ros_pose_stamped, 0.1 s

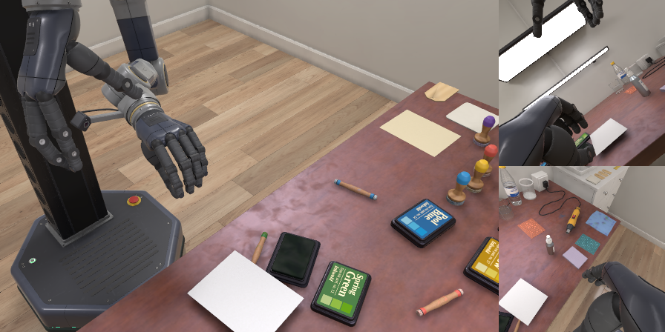R 557 -111 1051, 26 35 -90, 21 -93 -31, 96, tips 15 -12 123, 21 106 124, 4 106 125, -13 107 122, -28 104 102. L 541 -12 864, 68 -13 -72, -71 13 -70, 28, tips 15 -25 124, 21 -68 125, 4 -68 125, -13 -69 121, -28 -71 110. Camera 1000 -292 1370, -55 52 -66, 70 72 -1
right_pose: {position: {x: 0.5573, y: -0.1111, z: 1.0506}, orientation: {x: -0.971, y: -0.081, z: -0.146, w: 0.171}}
right_gripper: {position: 0.0960}
right_thumb: {thumb_x: 0.0149, thumb_y: -0.0120, thumb_z: 0.1231}
right_index: {index_x: 0.0211, index_y: 0.1056, index_z: 0.1242}
right_middle: {middle_x: 0.0039, middle_y: 0.1063, middle_z: 0.1253}
right_ring: {ring_x: -0.0126, ring_y: 0.1067, ring_z: 0.1216}
right_little: {little_x: -0.0282, little_y: 0.1043, little_z: 0.1022}
left_pose: {position: {x: 0.5409, y: -0.0118, z: 0.8644}, orientation: {x: -0.592, y: 0.714, z: -0.290, w: 0.238}}
left_gripper: {position: 0.0281}
left_thumb: {thumb_x: 0.0149, thumb_y: -0.0253, thumb_z: 0.1244}
left_index: {index_x: 0.0210, index_y: -0.0684, index_z: 0.1251}
left_middle: {middle_x: 0.0035, middle_y: -0.0684, middle_z: 0.1253}
left_ring: {ring_x: -0.0128, ring_y: -0.0688, ring_z: 0.1214}
left_little: {little_x: -0.0275, little_y: -0.0707, little_z: 0.1096}

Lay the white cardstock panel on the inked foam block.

finished: true
